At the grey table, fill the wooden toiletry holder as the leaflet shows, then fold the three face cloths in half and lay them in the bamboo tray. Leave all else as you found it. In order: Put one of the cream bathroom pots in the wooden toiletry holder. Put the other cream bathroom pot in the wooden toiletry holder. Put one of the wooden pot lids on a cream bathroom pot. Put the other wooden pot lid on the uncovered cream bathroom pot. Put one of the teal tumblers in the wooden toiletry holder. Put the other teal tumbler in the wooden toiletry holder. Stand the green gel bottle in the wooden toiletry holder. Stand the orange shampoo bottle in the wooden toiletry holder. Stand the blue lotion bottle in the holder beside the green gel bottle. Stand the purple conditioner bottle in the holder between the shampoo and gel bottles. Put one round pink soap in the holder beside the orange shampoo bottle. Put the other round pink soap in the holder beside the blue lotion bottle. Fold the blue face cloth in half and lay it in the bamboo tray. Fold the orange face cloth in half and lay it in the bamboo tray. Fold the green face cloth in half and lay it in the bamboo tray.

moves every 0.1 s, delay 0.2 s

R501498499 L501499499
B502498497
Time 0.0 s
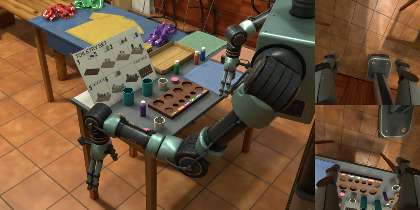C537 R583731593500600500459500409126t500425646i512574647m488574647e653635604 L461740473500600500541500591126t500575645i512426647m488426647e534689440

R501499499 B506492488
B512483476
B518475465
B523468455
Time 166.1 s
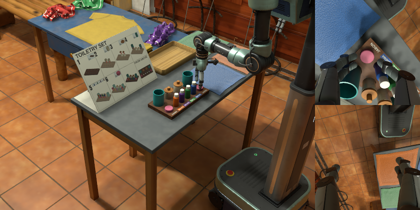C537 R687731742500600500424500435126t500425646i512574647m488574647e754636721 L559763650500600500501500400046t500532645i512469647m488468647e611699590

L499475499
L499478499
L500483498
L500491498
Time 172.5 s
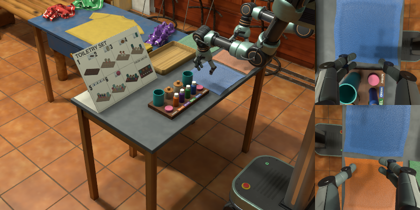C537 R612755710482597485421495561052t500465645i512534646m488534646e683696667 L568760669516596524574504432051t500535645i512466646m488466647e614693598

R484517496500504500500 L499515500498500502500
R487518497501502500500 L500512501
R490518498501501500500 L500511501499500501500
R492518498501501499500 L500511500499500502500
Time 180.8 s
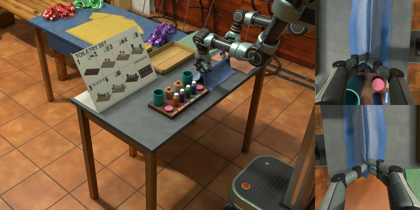C537 R600760708475596485426491567001t500491643i512508645m488509645e677694667 L566760671514595528574509433000t500508642i512492645m488490645e614694598

R498483502 L498483501502501499500
R497484503499500501500 L497483503
R495485505 L495485504501500501500
R494487506500500501500 L493486506
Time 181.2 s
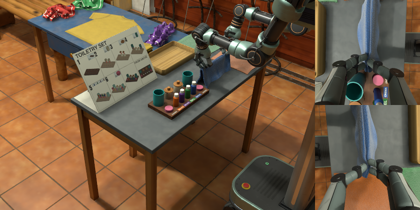C537 R599752709473595484426490567001t500491643i512508645m488509645e676694668 L565752671516594530573509433000t500508642i512492645m488490645e613694598

R493488507501500501500 L493488507
R493488507 L492489507500500501500
R493489507501500501500 L492490506501500501500
R493490506 L493490506501500501500
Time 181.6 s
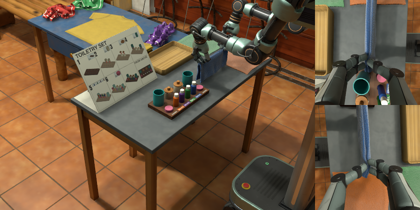C537 R595747713472595485426489567001t500491643i512508645m488509645e674692670 L561747675514594530573511433000t500508642i512492645m488490645e610692601

R494491506 L494490505
R495491505501500501500 L494491505500500501500
R495492505 L494492505
R495493505 L496493504500500501500
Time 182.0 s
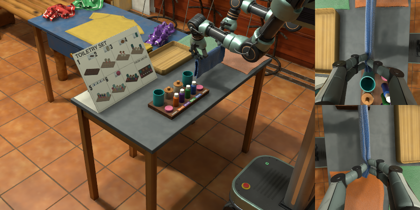C537 R593744715471595485427488567001t500491643i512508645m488509645e671691673 L559744677513594531573512433000t500508642i512492644m488490645e608690603

R496493504 L496493503
R498494503 L497494503501500501500
R499497501 L498496501
hold
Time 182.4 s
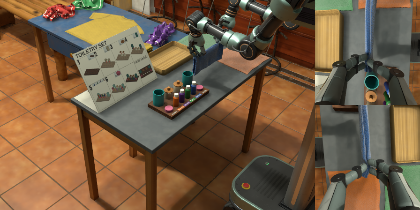C537 R590741717470594486427487567001t500491643i512508645m488509645e669690675 L556741679512594531573513433000t500508642i512492644m488490645e606689605

hold
hold
hold
hold
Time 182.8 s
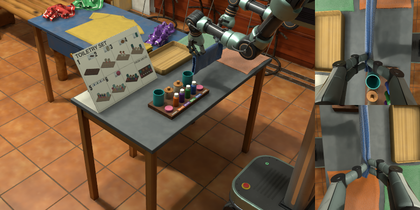C537 R590741717470594486427487567001t500491643i512508645m488509645e669689675 L556741680512594532573513433000t500508642i512492644m488490645e606689605

hold
L501499499
hold
hold
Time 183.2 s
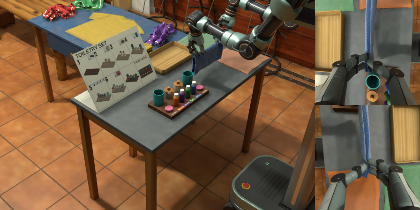C537 R590741717470594486427487567001t500491643i512508645m488509645e669689675 L556741680512594532573513433000t500508642i512492644m488490645e606689605

hold
hold
hold
hold
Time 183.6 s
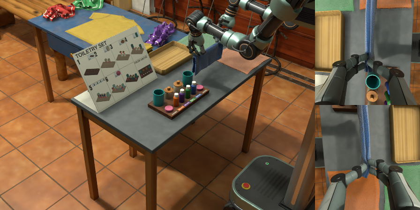C537 R590741717470594486427487567001t500491643i512508645m488509645e669689675 L556741680512594532573513433000t500508642i512492644m488490645e606689605

hold
R501498500
hold
hold
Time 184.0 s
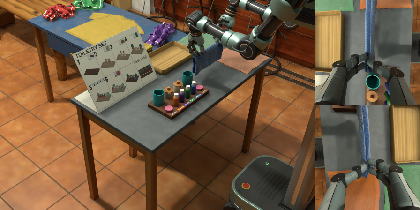C537 R590741717470594486427487567001t500491643i512508645m488509645e669689675 L556741680512594532573513433000t500508642i512492644m488490645e606689605

hold
hold
hold
hold
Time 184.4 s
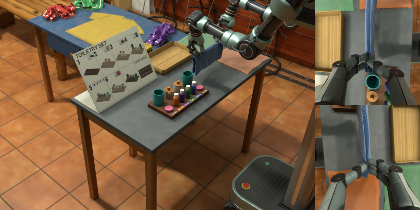C537 R590741717470594486427487567001t500491643i512508645m488509645e669689675 L556741680512594532573513433000t500508642i512492644m488490645e606689605

hold
R499498501501500501500 L498498501
R497497503 L496497503500499501500
R494495505501500501500 L494495505500499502500
R493494507502500501500 L493494507501500502500
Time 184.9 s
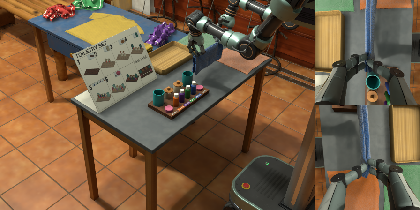C537 R590741718470594486427486567001t500491643i512508645m488509645e669689675 L556741680512594532573514433000t500508642i512492644m488490645e605689605

R492494508502500501500 L491494508501500502500
R491494508502500501500 L490494508501500502500
R490493509502500501500 L490493508501500502500m500514494
R491494508502500501500 L491494507501499502500
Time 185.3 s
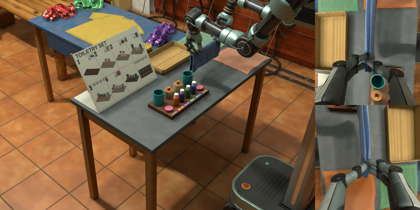C537 R586739721468594488427484566001t500491643i512508645m488509645e666687678 L552739684509594532573516434000t500508642i512492644m488490645e602686608

R492493508502500502500 L491494508501499502500t500486493
R493494507502500502500 L493495507501500502500
R494495506 L494494505501500502500
R496496504501501501500i500488495 L495496504
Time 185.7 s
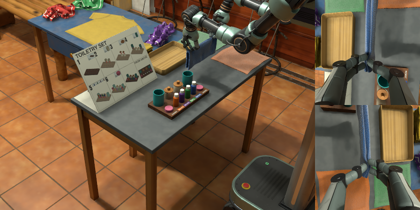C537 R582737725467594491427480566001t500491643i512508645m488509645e663685680 L548737688506594534573519434000t500508642i512492644m488490645e599684610

R498497502 L497497502500500501500t500486493
R500498500501500500500 Lt500486493i500507497
Rm500486494
Li500507497m500515494
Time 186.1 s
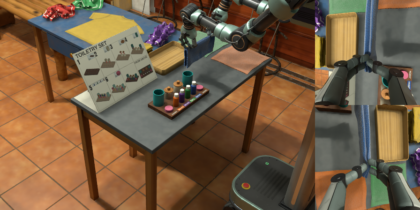C537 R580736727466594492428479566001t500491643i512508645m488509645e662684681 L546736689505594534573520434000t500507642i512497643m488490645e598683611

hold
B503500500
B511502500
Lt500485492i500507497 B522503500
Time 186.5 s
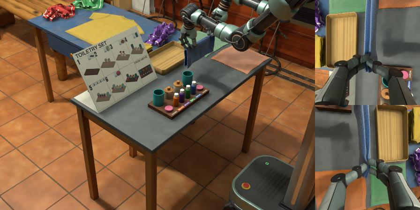C537 R580736726466594493428479566001t500491643i512508645m488509645e662684681 L546736689505594534573520434000t500507643i512497643m488490646e598683612

B534505500
B542506499
Lm500516493 B549507499
B554507500
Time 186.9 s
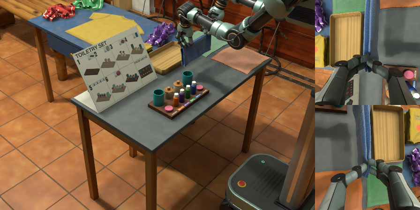C537 R571735732466594493428478566001t500491643i512508645m488509645e651683689 L537735695504594534572521434000t500507643i512497643m488490646e587683619

B555507500
B554507499
B551507499
B545506500
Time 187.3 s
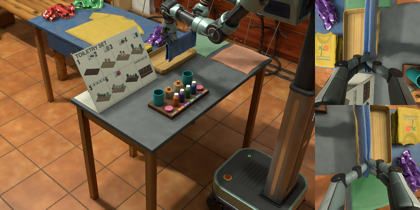C537 R551736746466594493428479566001t500491643i512508645m488509645e632684702 L517736709505594534572520434000t500507643i512497643m488490646e568683633

B537505500
B527504500
B517502500
hold
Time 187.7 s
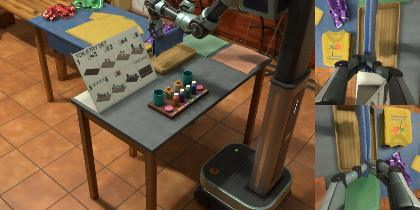C537 R536736757466594493428479566001t500491643i512508645m488509645e618684711 L502736720505594534572520434000t500507643i512497643m488490646e554683642

hold
hold
hold
hold
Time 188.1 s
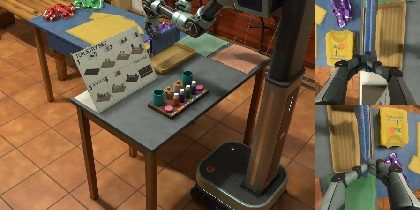C537 R534735758466594493428479566001t500491643i512508645m488509645e617684712 L501736721505594534572520434000t500507643i512497643m488490646e553683643

hold
hold
hold
hold
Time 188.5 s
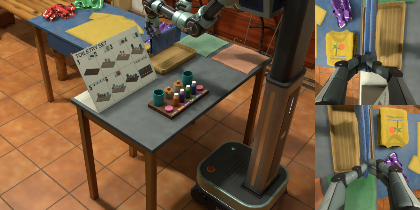C537 R534736758466594493428479566001t500491643i512508645m488509645e617684713 L500736721505594534572520434000t500507643i512497643m488490646e552683643

hold
hold
R500499500 L500499500
hold
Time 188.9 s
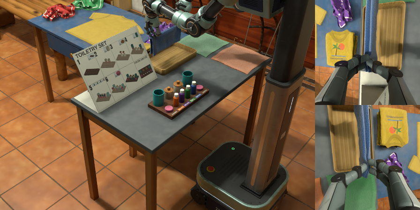C537 R534736758466594493428479566001t500491643i512508645m488509645e617684713 L500736721505594534572520434000t500507643i512497643m488490646e553683643

hold
hold
hold
hold
